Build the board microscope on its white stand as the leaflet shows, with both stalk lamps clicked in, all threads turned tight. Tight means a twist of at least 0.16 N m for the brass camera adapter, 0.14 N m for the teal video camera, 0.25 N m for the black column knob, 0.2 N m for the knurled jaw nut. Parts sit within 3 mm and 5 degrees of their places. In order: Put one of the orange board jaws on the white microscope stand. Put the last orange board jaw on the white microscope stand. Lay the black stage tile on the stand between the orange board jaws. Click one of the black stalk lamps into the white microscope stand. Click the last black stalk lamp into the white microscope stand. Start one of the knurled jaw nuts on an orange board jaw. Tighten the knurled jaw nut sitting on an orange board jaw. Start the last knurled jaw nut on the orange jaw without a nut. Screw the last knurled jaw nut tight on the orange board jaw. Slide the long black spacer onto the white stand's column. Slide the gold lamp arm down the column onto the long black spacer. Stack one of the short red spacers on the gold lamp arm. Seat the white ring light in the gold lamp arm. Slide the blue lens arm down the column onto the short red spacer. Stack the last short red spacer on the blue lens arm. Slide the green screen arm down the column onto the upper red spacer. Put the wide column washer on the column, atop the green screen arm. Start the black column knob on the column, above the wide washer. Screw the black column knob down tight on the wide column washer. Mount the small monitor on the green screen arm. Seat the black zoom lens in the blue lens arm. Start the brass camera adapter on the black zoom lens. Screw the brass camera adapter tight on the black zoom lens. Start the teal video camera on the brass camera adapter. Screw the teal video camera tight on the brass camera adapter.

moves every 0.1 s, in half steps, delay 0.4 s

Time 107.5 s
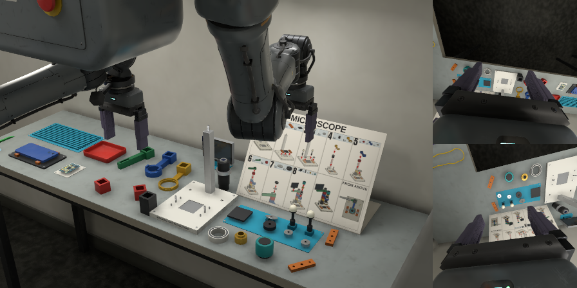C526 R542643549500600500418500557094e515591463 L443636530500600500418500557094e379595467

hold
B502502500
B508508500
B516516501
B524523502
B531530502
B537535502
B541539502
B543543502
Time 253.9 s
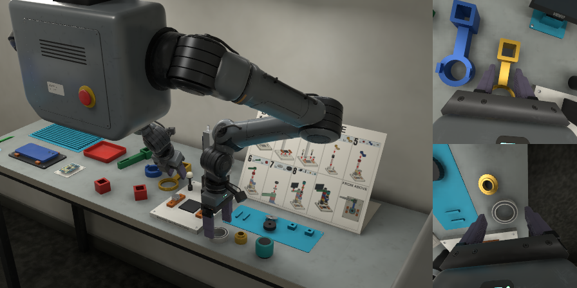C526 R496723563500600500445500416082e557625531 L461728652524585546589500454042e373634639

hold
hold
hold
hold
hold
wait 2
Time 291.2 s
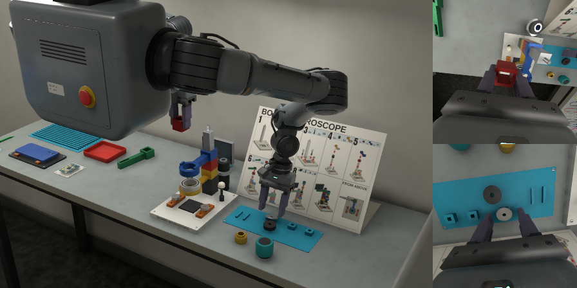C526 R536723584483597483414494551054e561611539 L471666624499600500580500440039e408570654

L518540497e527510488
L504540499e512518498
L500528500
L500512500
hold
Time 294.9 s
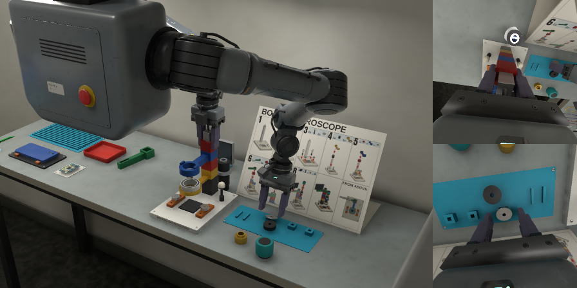C526 R536723584483597483414494551054e560611539 L489685621500600500583500444039e431577645

L500494500
L500478500
L503462506
L510456517500498500500
L516462530
L516480544500498500500
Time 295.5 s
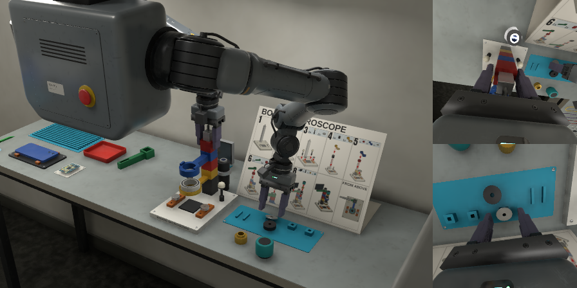C526 R536723584483597483414494551054e560611539 L489684621500600500583500444049e431577645

L506500556500498500513
L480518561500500500500
L454530563500502500500
L435542568500506500500e447512528
L423550571500508500500e439512529
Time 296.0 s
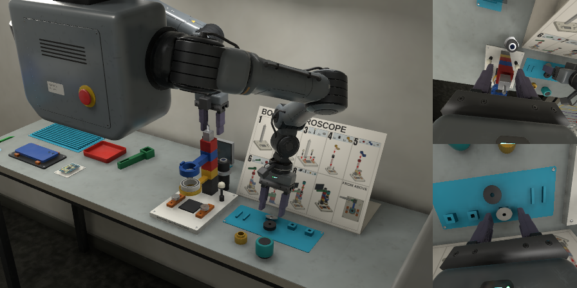C526 R536723584483597483414494551054e560611539 L493675629500600500584500445049e430571645

L422552574500508500500e437516527
L422552574502506500500e441520523
L423554573502506500500e435532523
Re500502500 L424554575500508500500e432544518
L422554574500508500500e431552514
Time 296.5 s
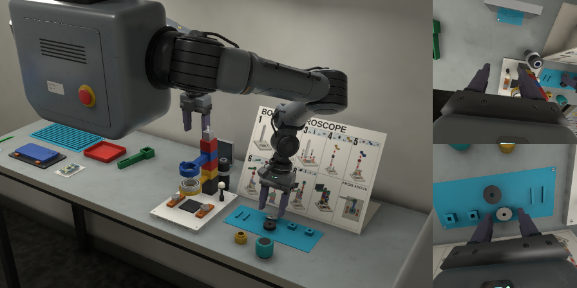C526 R536723584483597483414494551054e560611539 L475687650499600499581500441062e414575653

L422552574500508500500
L420554574500506500500e446540504
L422554574500506500500e451538499
L423552571502508500500e465536499
L429546567502508500500e469540496
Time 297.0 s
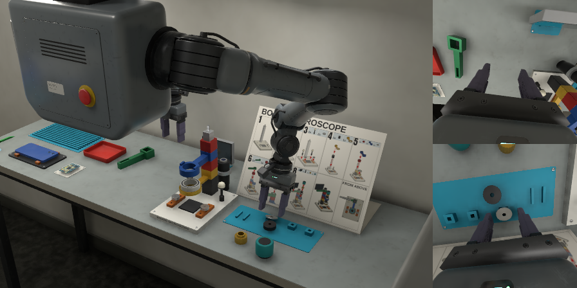C526 R536723584483597483414494551054e560611539 L455701668500600500577500436062e400584657

L439540557500506500500
L456532543
L477524523
L491514509
L498506502502502500500
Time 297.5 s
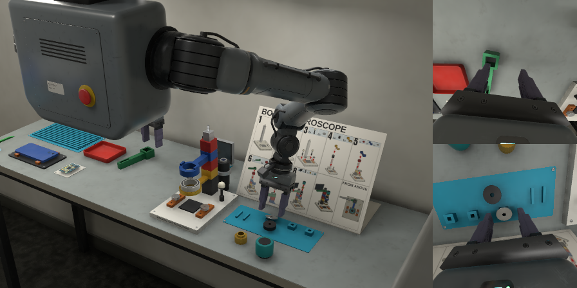C526 R536723584483597483414494551054e560611539 L433716690499600499572500431062e388597657

hold
L500500500500500500500
hold
hold
L500510500
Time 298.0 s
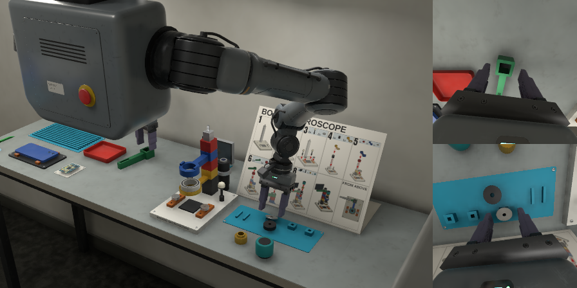C526 R536723584483597483414494551054e560611539 L430719693500600500571500430062e388600656

L500524500
L500534500
L500536500
L500528500
L500518500
L500508500
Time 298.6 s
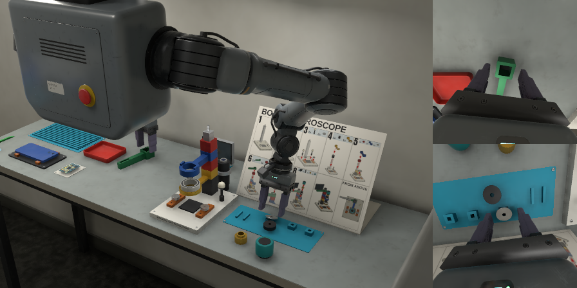C526 R536723584483597483414494551054e560611539 L429723693500600500571500430062e389602656

hold
hold
L500500502500500500467
hold
hold
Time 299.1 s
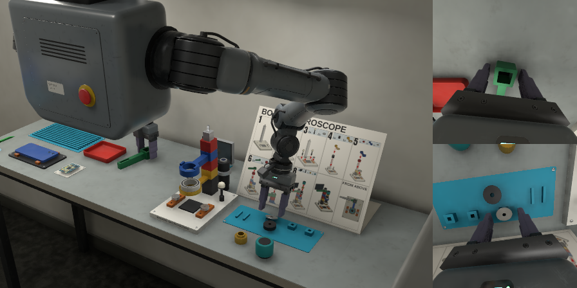C526 R536723584483597483414494551054e560611539 L430729693500600500571500430062e392607654

hold
hold
hold
hold
hold
R500496500497492505500 L500486498
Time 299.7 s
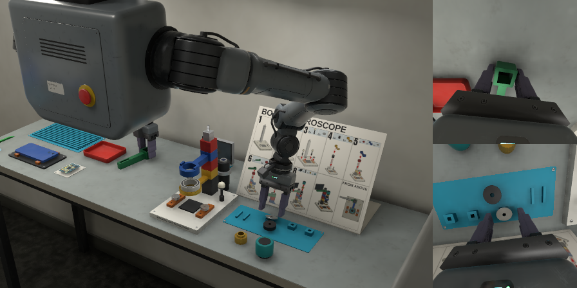C526 R536723584483597483414494551054e560611539 L430729693500600500571500430040e393607654

R500494500491484509500 L503472495500502500500
R502496502487478510500 L512456486500508500500
R502500502487476510500 L526446470500518500500
R502514500491486507500 L541440450498528500500
R502530500496496503500 L553434434498536500500
R502528498 L559430429500538500500
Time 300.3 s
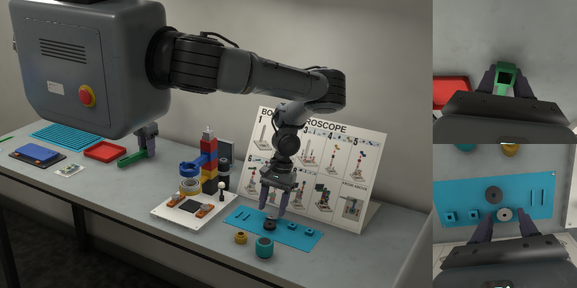C526 R536723584481596479412492546054e559611542 L430726692500600500571500429039e391604655

R500518500502500500473 L559428429500540500500
L561426429498540500500e525446503
L560426427498540502500e536446501
L559428429498540502500e536452499
R498502500500500500500 L558428427498542500500e538454495
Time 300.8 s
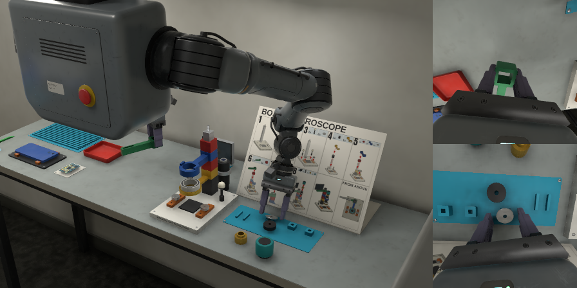C526 R536728584478593471408490537054e553614549 L443707676500600501545501411039e389589658

L558428427498542500500e543454492
L558428427500540502500e547454489
L559428429500540500500e550456485
L559428429498542500500e552454481
L558428427500540500500e559452474
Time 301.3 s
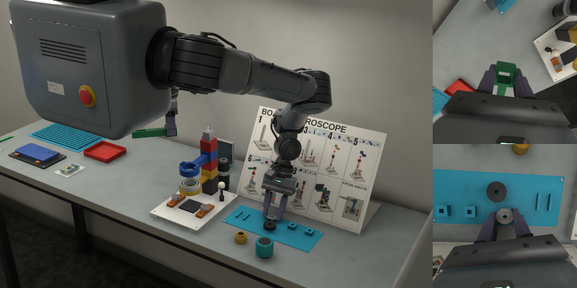C526 R536728584479593471407490537036e553614549 L458688658500600500511500401039e397577657

L560430427500540500500
L561442429498538502500
L560458435500534502500
L549482447500526500500
L535506463500518500500
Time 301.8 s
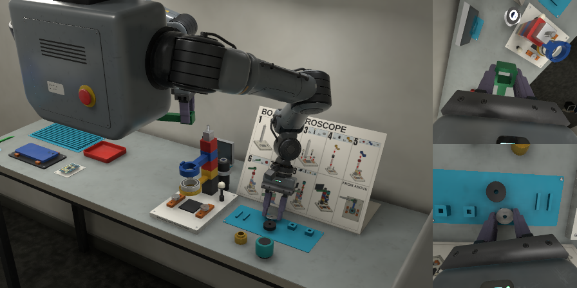C526 R536728584479593471407490537036e553615549 L474668637500600501471501404039e411564652

L520532481
L507546495500502500500
L500540500
L498526500
L498512500
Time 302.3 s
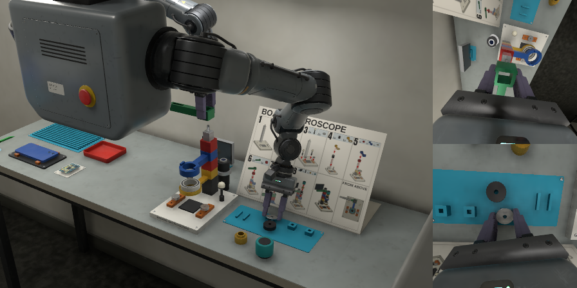C526 R536728584479593471407490537036e553615549 L489661621500600500444500417039e428561644

hold
hold
hold
L500500500
L500502500
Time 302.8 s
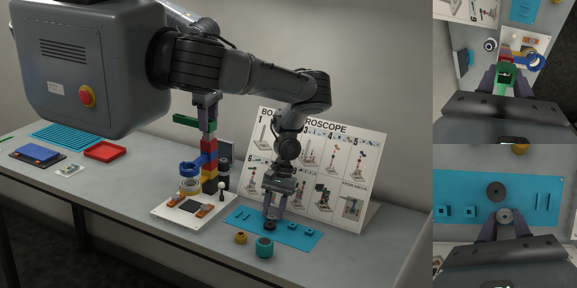C526 R536728584479593471407490537036e553614549 L489669621500600500444500417039e429565644

L500504500
L500506500
L498508500
L498508500
L500508500
L500508500
hold
